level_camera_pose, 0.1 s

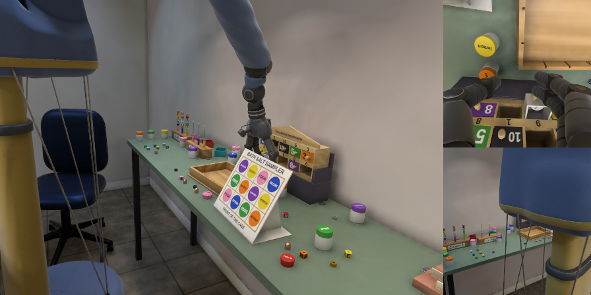R 169 332 1068, 22 97 14, -49 -1 87, 59, tips 0 -41 177, 15 40 178, -15 40 178. Base. Camera 442, 1 26 97, 100 -4 0
R542583517522597514451499587059t500500500i500500500m500500500 B500500500

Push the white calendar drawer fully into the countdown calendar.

R546583519523596513451499587059i500501500m500500499
